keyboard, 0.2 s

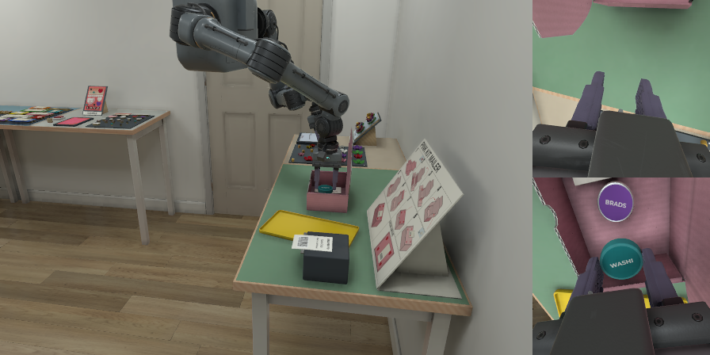R 200 526 1242, 0 100 0, 98 0 -17, 48. L 242 454 1502, 30 94 -18, -89 35 29, 40. Base. Camera 605, 0 37 93, 100 1 0

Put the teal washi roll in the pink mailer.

R> d3 f29 x10
